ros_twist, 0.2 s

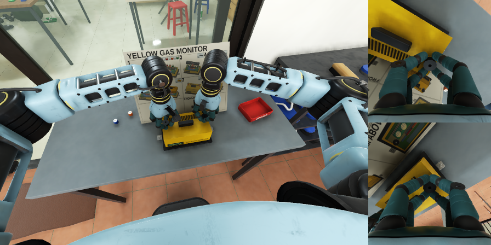R 433 -157 103, 0 0 -100, -65 -76 0, 0, tips 19 -6 130, 19 6 131, -19 6 131, -19 -6 131. L 433 -2 103, 0 0 -100, -45 89 0, 7, tips 19 11 131, 19 -11 131, -19 -11 131, -19 12 131. Base. Head -11 56. Camera 123 -15 551, 55 -11 -83, -19 -98 0

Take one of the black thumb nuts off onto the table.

right_twist: {linear: {x: 0.001, y: 0.001, z: 0.003}, angular: {x: 0.00, y: 0.00, z: -0.51}}
right_gripper: {position: 0.013}
right_thumb: {thumb_x: 0.000, thumb_y: -0.033, thumb_z: 0.006}
right_index: {index_x: 0.000, index_y: 0.044, index_z: 0.008}
right_middle: {middle_x: 0.000, middle_y: 0.048, middle_z: 0.008}
right_ring: {ring_x: 0.000, ring_y: -0.047, ring_z: 0.012}
left_twist: {linear: {x: 0.001, y: 0.000, z: -0.003}, angular: {x: 0.00, y: 0.00, z: 0.51}}
left_gripper: {position: 0.000}
left_thumb: {thumb_x: 0.000, thumb_y: -0.018, thumb_z: 0.000}
left_index: {index_x: 0.000, index_y: 0.017, index_z: 0.000}
left_middle: {middle_x: 0.000, middle_y: 0.008, middle_z: 0.000}
left_ring: {ring_x: 0.000, ring_y: -0.019, ring_z: 0.000}
cmd_vel: {linear: {x: 0.000, y: 0.000}, angular: {z: 0.00}}
head: {pan: 0.00, tilt: 0.00}
